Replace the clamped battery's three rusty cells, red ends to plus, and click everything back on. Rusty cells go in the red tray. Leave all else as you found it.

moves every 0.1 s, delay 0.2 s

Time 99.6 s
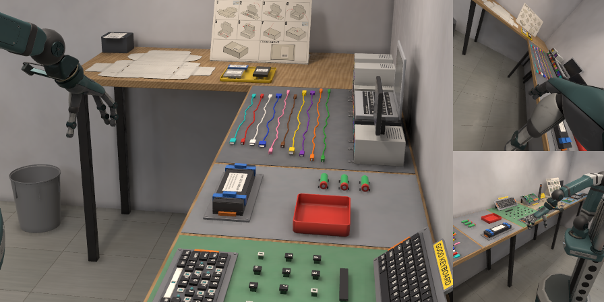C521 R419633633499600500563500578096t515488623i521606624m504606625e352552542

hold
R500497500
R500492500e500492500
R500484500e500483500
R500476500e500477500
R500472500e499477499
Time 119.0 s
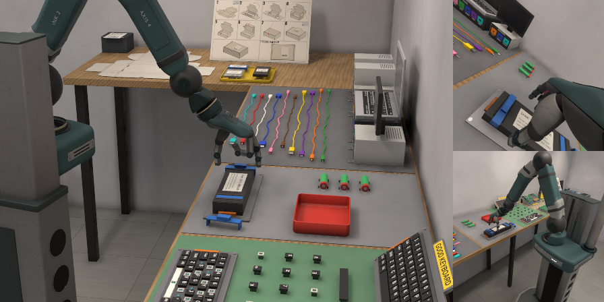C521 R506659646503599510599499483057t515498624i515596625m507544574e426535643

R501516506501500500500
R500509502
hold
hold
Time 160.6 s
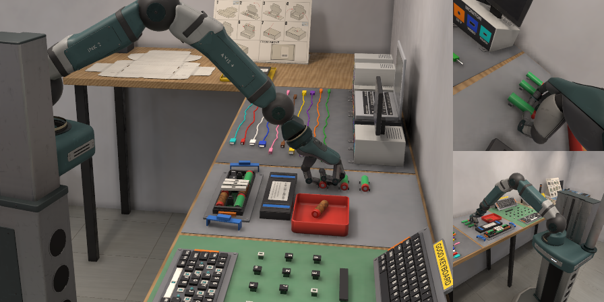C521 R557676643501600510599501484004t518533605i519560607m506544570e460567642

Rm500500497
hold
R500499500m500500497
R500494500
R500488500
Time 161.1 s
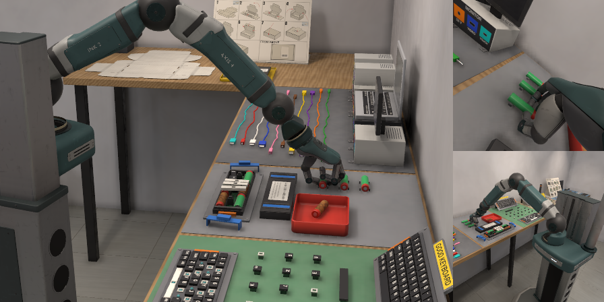C521 R557676644501600510599501484004t518533606i518560608m506544566e460567642

R500481500m500501498
R498475500
R494464500
R485459500
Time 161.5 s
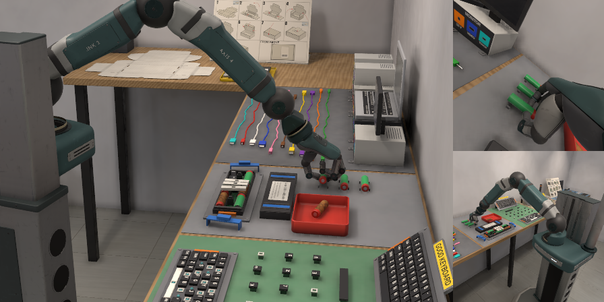C521 R557671644501600510599501484004t518533606i518560608m506544564e459564642

R469465500500500499500t501511495i502488494
R454479500t501510495i502490495
R445490500499500499500t501512493i503487493
R442496501t501515492i503485491
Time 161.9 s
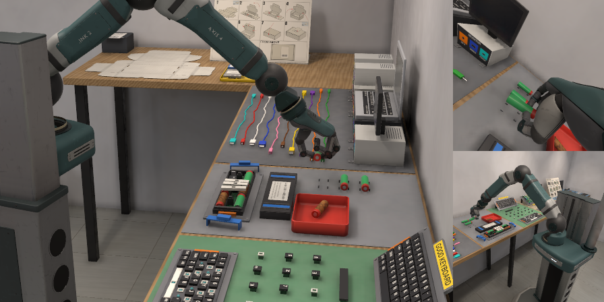C521 R551657643502600510599500484005t518533606i518560608m506545563e450553642

R440499501t501517490i503483489
R439499501499500500500t502519489i502481488
R440499500499500499500t502521487i502479486
R443500500t503522486i504479485
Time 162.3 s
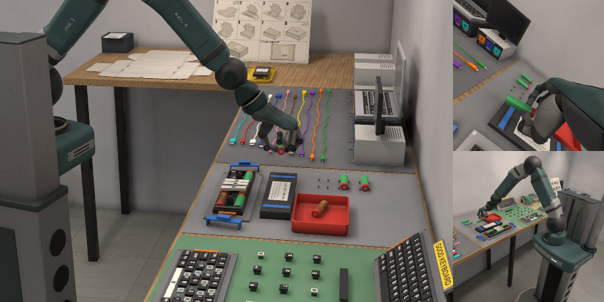C521 R528654644503600509599498484004t518533606i520560608m506545563e435540642

R452507500500500500500
R464513500500500500500
R480518500t502521487i504480486
R493517500t502517490i504483489m500501499
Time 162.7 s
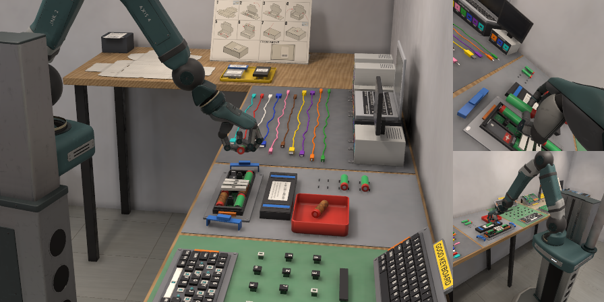C521 R504655644505600508599496484004t518533606i518560608m506545563e421533642

R499511500t501513493i503487492m500501498
R500504500t501510495i502490494
hold
Rm500499501
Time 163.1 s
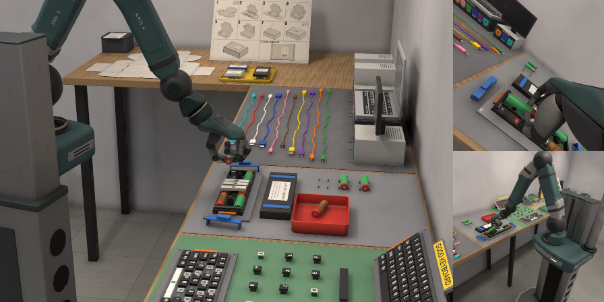C521 R500661644505600508599496484005t518533606i518560608m506546562e424534642

hold
hold
R500505499497497500500
R501511497495494500500
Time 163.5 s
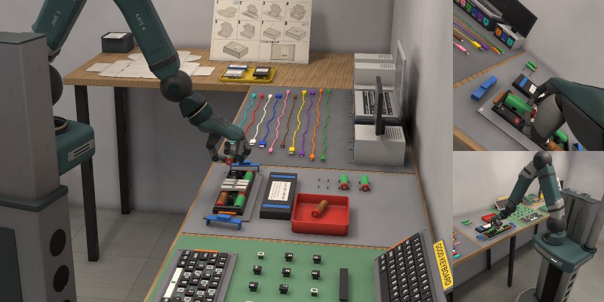C521 R500661644505600508599496484005t518533606i519560608m506545562e424534642

R501515497496495500500
R500516499498498500500
R499515500
R500512500
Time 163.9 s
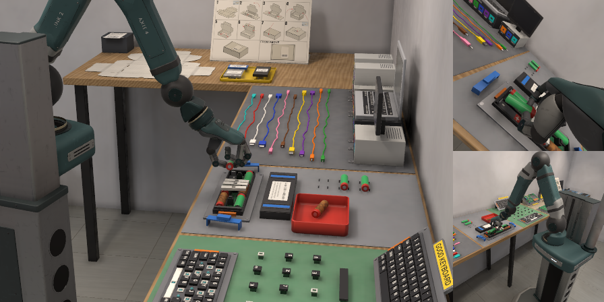C521 R501665643505600504599496490004t518533606i519560608m506545562e427536642

R501507501
R500504502
R500501503500499500500
R500501503
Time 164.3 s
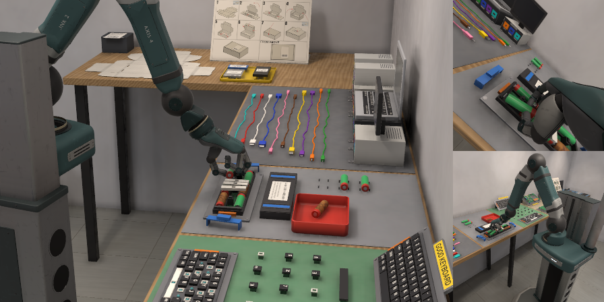C521 R500670643504600503599496490004t518533606i519560608m506545562e432538642

R500503502
R500505501
R500506500t501512493i501488493
R500506500t501515492i502486492
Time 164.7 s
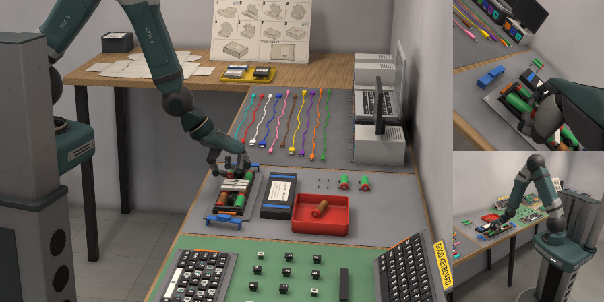C521 R500670643504600503600496491004t518533606i519560608m506545562e433539642

R500505500t501517490i503484490
Rt501515492i503486492
Rt501517490i503484490
R500502500t501519489i503482489
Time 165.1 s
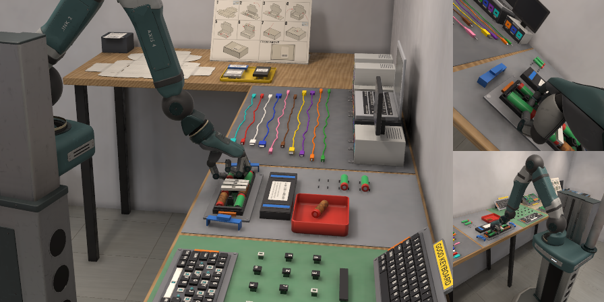C521 R501672643505600503599496491004t519533606i519560608m506545562e435540642

Rt501516491i502485491
R500500500t501506498i501494498
R500498500t501499500i501501500
R499493501503504500500t500496501i500503500
R499488502506507500500t500496501i500504500
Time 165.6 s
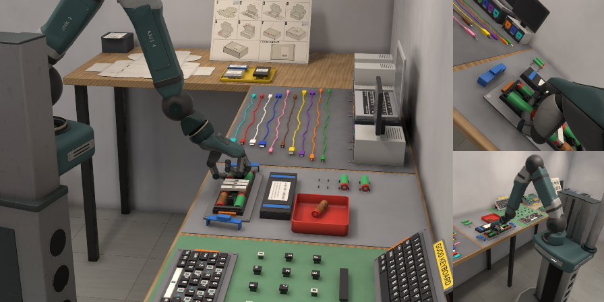C521 R501672643505600504599496491004t519533606i519560608m506545562e435540642

R499490501t500497500
R500495500502502500500t499499500i499502500m500499505
Rt499500499m500498507
Rm500498508
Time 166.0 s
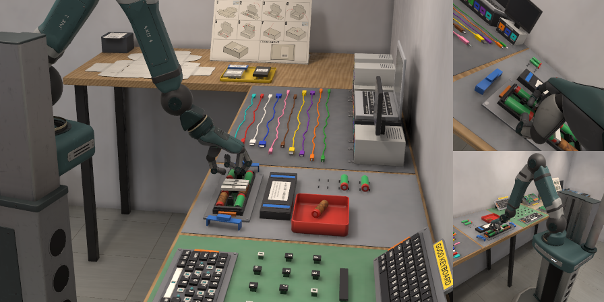C521 R500669644505600508599496484010t519529607i519564608m506545562e431538642

Rt499505500i500495500m500500508
hold
Ri500495500
Ri500495500
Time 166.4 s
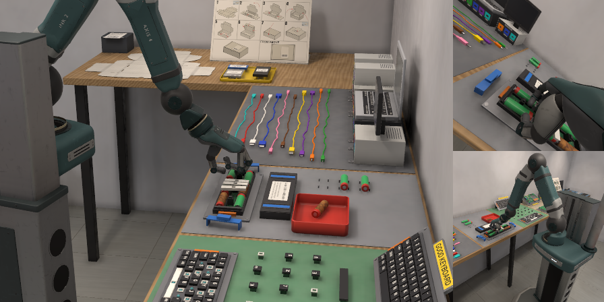C521 R500669644505599509599496484008t518530606i518564608m507543571e431538642

Rt500502500i500495500
Ri501495500
Rt500503500i501494500
Rt500503500
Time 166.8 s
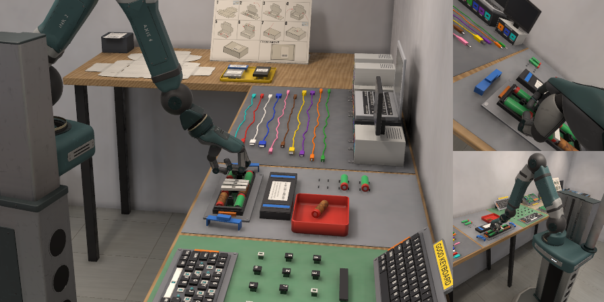C521 R500669644505599509599496484001t517534607i518557608m507544574e431538642

Rt500503500
Rt500503499i500499499
R500501500t500504499i500499499
R500505500t500505500
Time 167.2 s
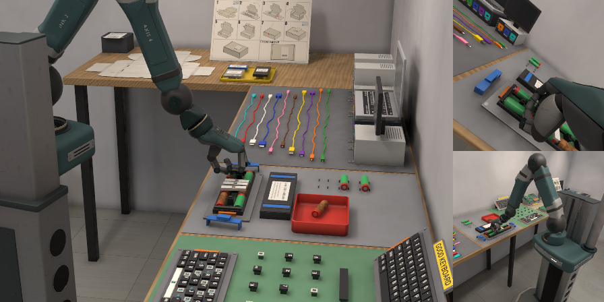C521 R500669644505599509599496484000t517538607i519552608m507544574e431538642

R500510500
R500513500t501505498i501494497
R500515500t503515490i503484489m500500497
R500519500t505524481i506477480
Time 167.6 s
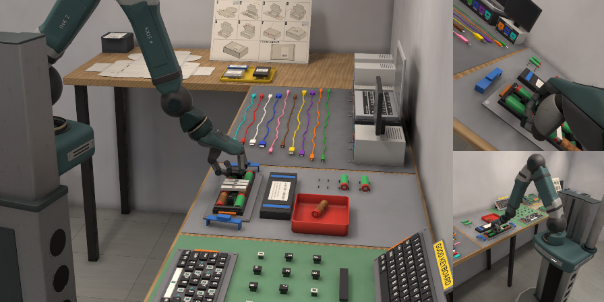C521 R500670644506599509599496484000t517540606i519552607m507544574e433539642

R500521500t505527480i506475480m500500497
R499521501t505526482m500500497
R499520501i505476483m500500497
Rt500499504i499500504m500500504
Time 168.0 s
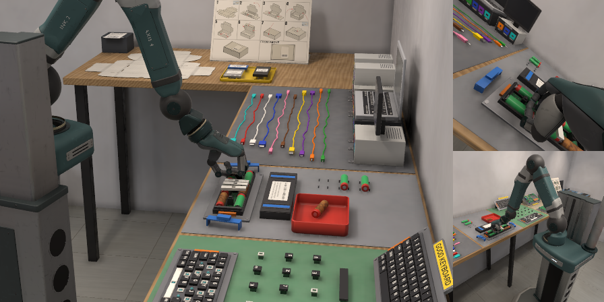C521 R501671644507599509598494484000t517540603i520551604m507544571e435540642

hold
hold
R499514501t500490505i498512504
R499506501t500489505
R499491500t501487506
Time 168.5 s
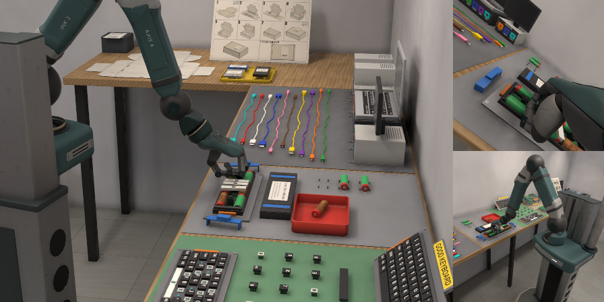C521 R501671644507599509598494484000t517540602i520551603m507543574e435540642

R498475498499500501500t501487506i498509504
R497468488498500500500t500496502
R496474477496500500500t500502499i500501500
R495487464493500501500t500505499i500499500
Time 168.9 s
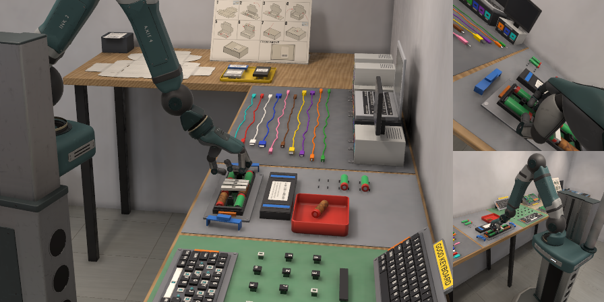C521 R500665643505600508599496484012t518527608i518563608m507544574e426535642

R493496454491500501500t500504499
R491500447490500502500
R491500446490501502500
R492500448491501503500
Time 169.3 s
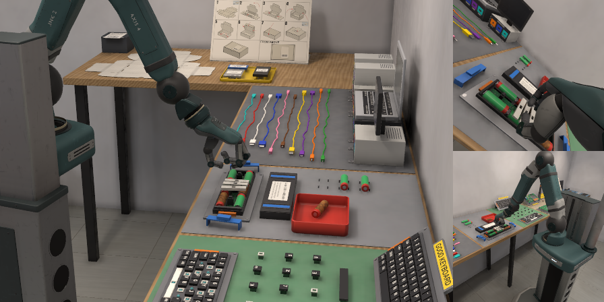C521 R498660631504600500599496484008t518531607i518563608m507544574e422533639

R492501454491500503500
R494507466493500502500
R496514479496500501500
R498516489
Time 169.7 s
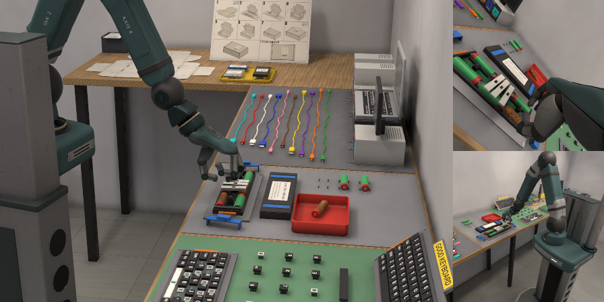C521 R494661609500599486599497484007t518531607i518563608m507544574e422534632

R499515495
R499514498
R500513500
R500512500
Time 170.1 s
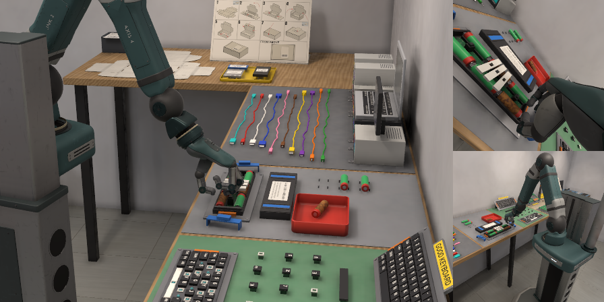C521 R494666605500599484599498484007t518531607i518563608m507544574e426537629

R500512500
R500512500
R500511500
R499511500
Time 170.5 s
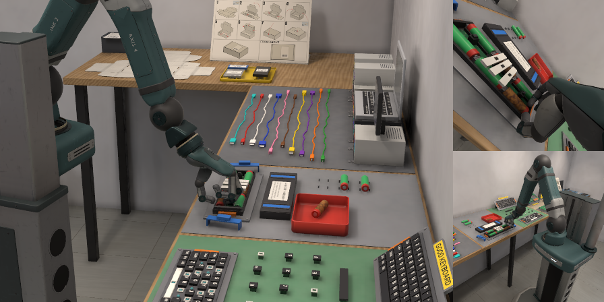C521 R494672605500599484599498484007t518531607i518563608m507544574e431540627

R499512500
R500512500t500498500i500500501
Rt501503499i501496499m500500498
Rt501509497i501491497m500500497
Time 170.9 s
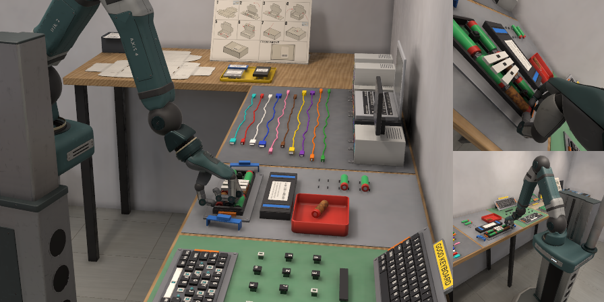C521 R494673605502599483599495484006t517532606i518562607m507544574e432540627

Rt501512496i502490495m500500497
Rm500500497
Rt503518491i504483490m500500497
Rt503520489i504481488m500500497
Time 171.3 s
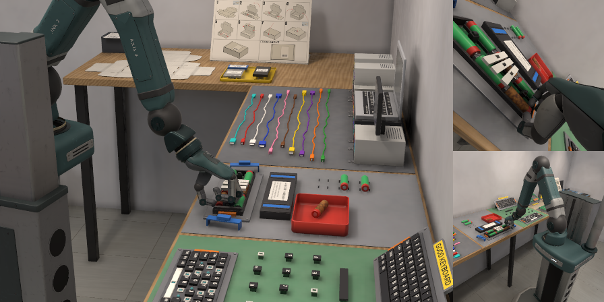C521 R494673605503599484598495483005t517532605i518561607m507544572e432541627

Rm500500497
R499511499t503520489m500500497
Rm500500497
hold
Rm500500497
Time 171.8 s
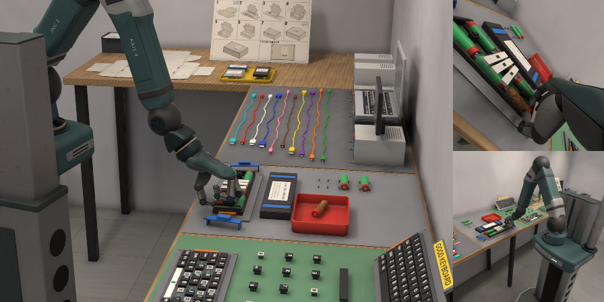C521 R494673605502599484598495483005t517532605i518561607m507544567e432541627

R499510500
R499507500
R499503500t503520488m500501499
R499500500
R499496500
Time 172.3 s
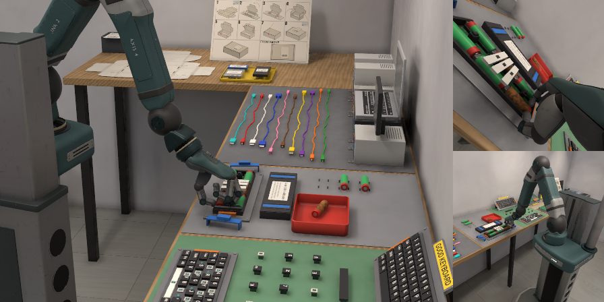C521 R494672605502599484598495483005t517533606i518561607m507544564e432540627

R499492500
R499489500t503523486i505478486
R499492500
hold
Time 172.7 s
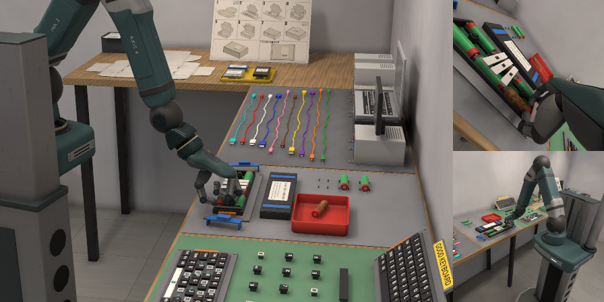C521 R494671605500599484599497484005t518533606i518561607m507545563e430539628

Rt503524483
hold
R500500500t502520487i503484491
R500501500t500507497i501494498
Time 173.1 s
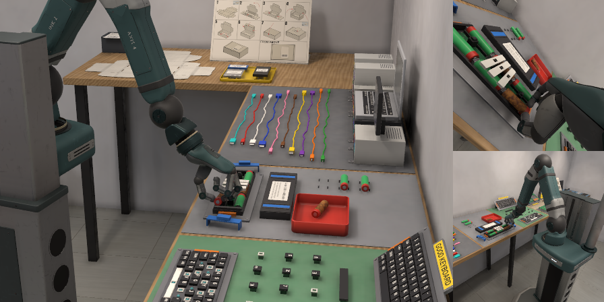C521 R494669605500599484599498484005t518532608i518559607m507545563e429538628

R501502501t500499500i500501500
R501504506501500499500t500496500i499503500
R503505511502500499500t500495500i499505499
R502508510t500497499i499505500m500499503
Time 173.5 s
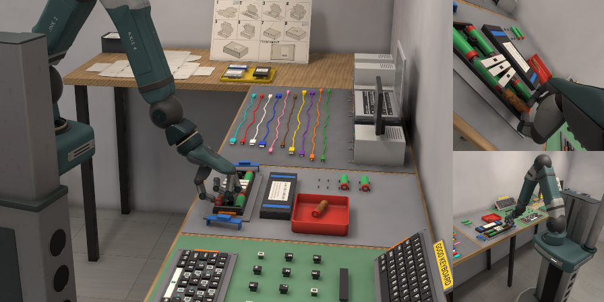C521 R494669605500599484599498484005t518532608i519559607m507545563e429538628

R501510505m500499507
R500508501i500501501m500498507
Rt499501499m500500506
Ri499502502
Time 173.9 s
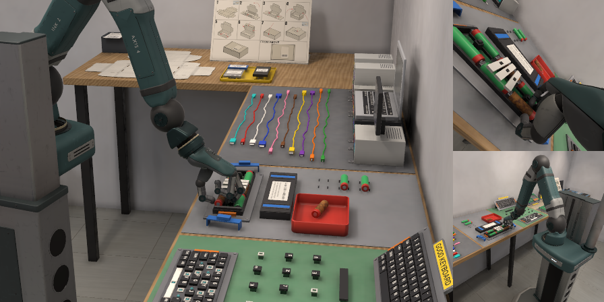C521 R495672608501599485599496484011t518528607i518563606m507544567e432540628

hold
Rt500505500i500498502m499500503
Ri500497501
Ri500501501
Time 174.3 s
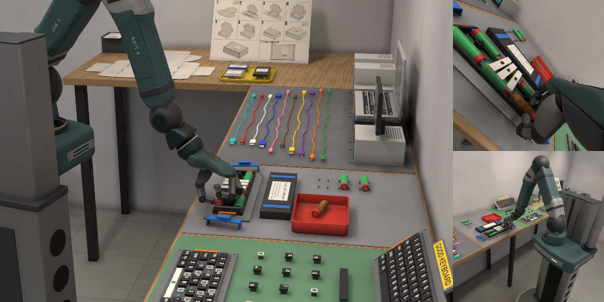C521 R494672608502599485599496484009t517529606i518562607m507544572e432540628

Rt501504498i501498499m500501500
Rm500500499
Rt500503498i500497499m500500498
R501501499
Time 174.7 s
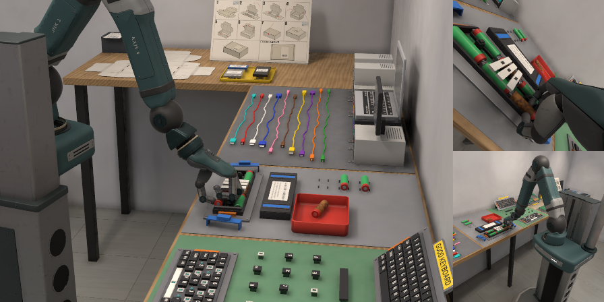C521 R494672608501599486599497484007t518530606i518562607m506544574e432540628

R502500499
R501497499t500503499i500497499m500500499
R500491500t500504499i500497499
R500484500i501496499m500500499
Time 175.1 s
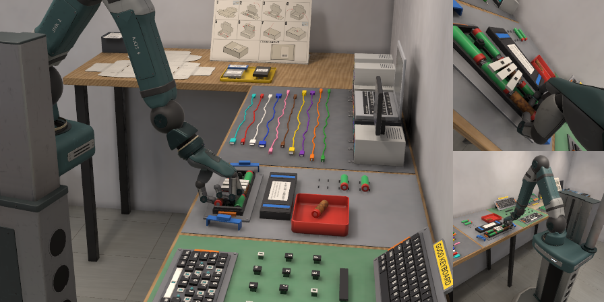C521 R495672608501599486599497484005t518531606i518561607m506543572e432540628

R500473500t501505498i501495498m500500499
R502464499t501506498i501494498
R512463496i501493497m500500498
R524468493500500499500t500507497m500500497
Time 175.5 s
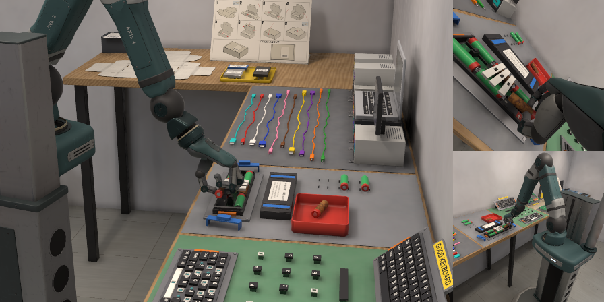C521 R495662608501599486599497484005t518532606i518561608m506543571e423535632

R539481489t500508497i501492496
R549492486500500499500t501509496i502491496
R554498484500501498500i502491495
R555499483500501497500t501510495i502490495
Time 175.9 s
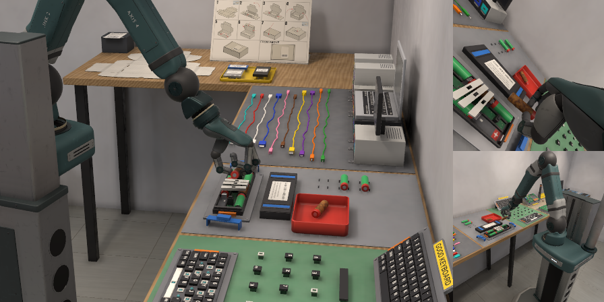C521 R509653604502599486599496484005t518532607i518560608m506543568e424535631

R555499484t501511495
R555499484500501498500i502489494
R556499484500501497500t501512495
R554500484500501497500t501513494i502488493
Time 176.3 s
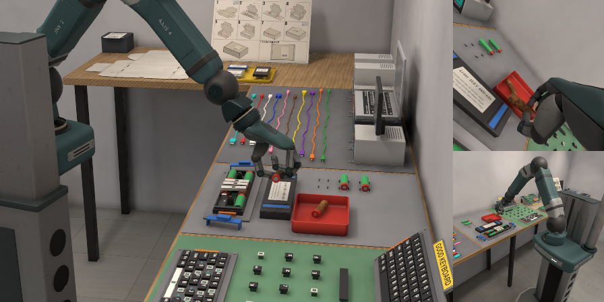C521 R529653598503599486598494483005t518532607i518560608m506543568e434542628

R546507486
R535515490500500498500
R521518494t501514493i502487492m500501499
R509516498
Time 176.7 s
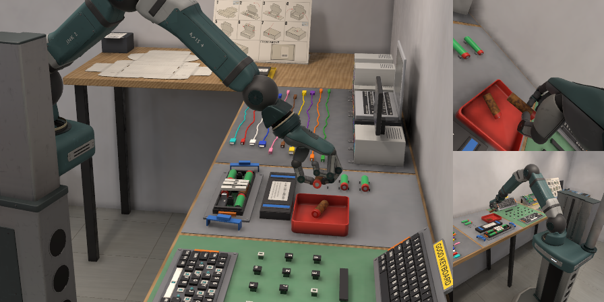C521 R551655591505599487598492482005t518532607i519560608m506543568e449556623

R501510500t502515492i503486492
R499504500500500499500
Rt502516491i502484490m500500499
R500500500
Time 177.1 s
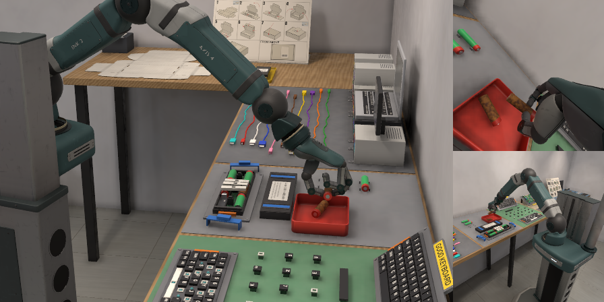C521 R553660591507599486598491482004t518533607i525559608m506544567e452559622

Ri496486491m500500498
R500505500t502512494i500489493m500500497
R500511500i502489494
R500517500m500501498
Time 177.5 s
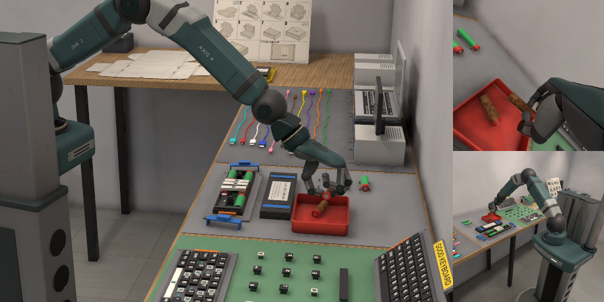C521 R553660591507599486598490482005t518533607i518560608m506544565e452559622

R500520500
R500521500
R499521500
R499518500
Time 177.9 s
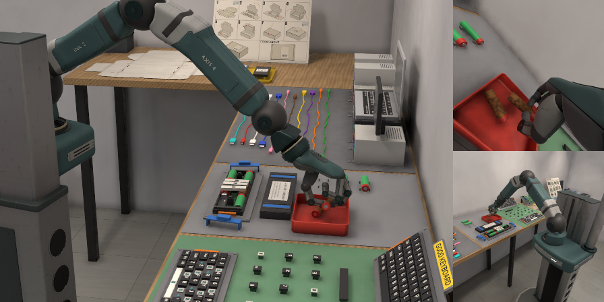C521 R553668591507599486598491482005t518533607i518560608m506545563e455564621

R500514500
R500508500
hold
hold
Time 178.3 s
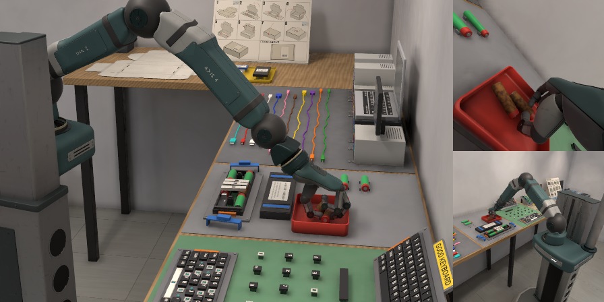C521 R553674591507599486598491482005t519532607i518560608m506545563e457567621

hold
R500500500
hold
hold
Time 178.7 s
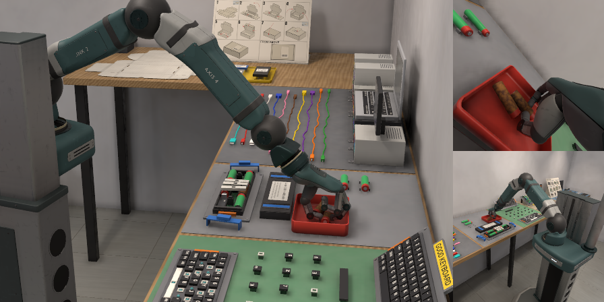C521 R553674591507599486598490482005t519532607i518560608m506545563e457567621

hold
hold
hold
hold
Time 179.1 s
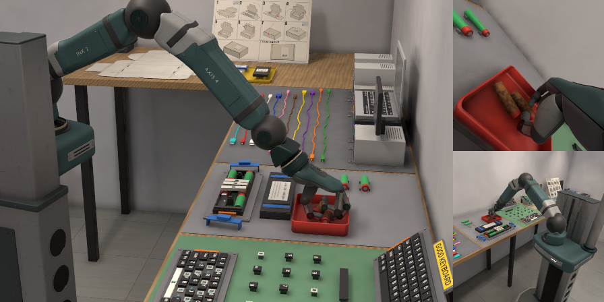C521 R553674591507599486598491482005t519532607i518560608m506545563e457567621

hold
hold
hold
hold
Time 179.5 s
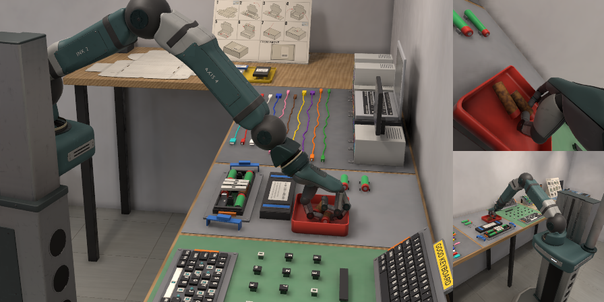C521 R553674591507599486598490482005t519532607i518560608m506545563e457567621

hold
hold
hold
Rt499511494
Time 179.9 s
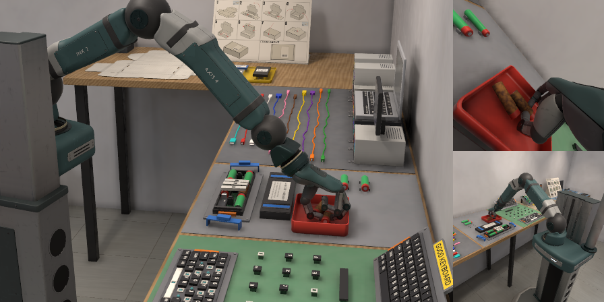C521 R553674591507599486598491482005t519532607i518560608m506545563e457567621

hold
hold
Rt500509496i502491495
Rt500503499i501497499
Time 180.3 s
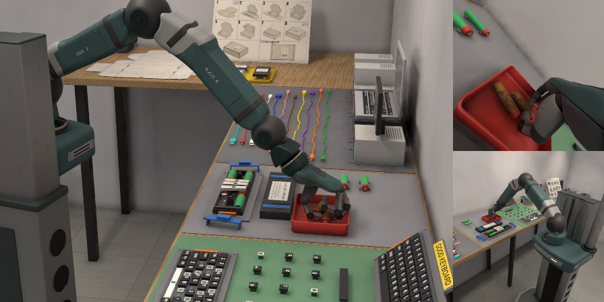C521 R553674591507599486598490482005t518532607i518560608m506545563e457567621

R500499500t500499500i500501500
R500497500t500497500i499503500
R500493500t500495500i499505500
R500486500
